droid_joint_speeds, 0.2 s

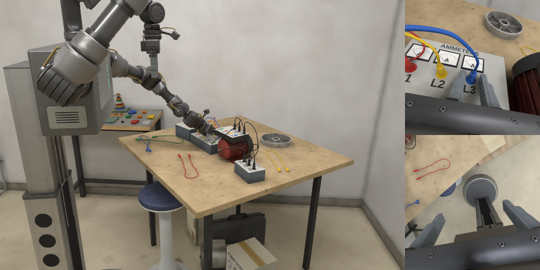R joints 138 -4 -87 109 -69 45 -147, 312 55 524, 0 0 -100, 0 -100 0, 110. L joints 58 57 -104 76 4 -39 -68, 632 568 82, 74 35 -57, 42 -91 0, 25. Torso joints 848. Base. Camera 367 -1183 709, 10 94 -34, 99 -10 0

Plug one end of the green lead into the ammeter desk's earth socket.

[0.00, -0.02, -0.01, -0.02, 0.00, 0.00, 0.00, 0.00, 0.09, 0.23, 0.03, 0.43, -0.16, -0.19, -0.03, 0.77, 0.001, 0.000, 0.000, 0.00]
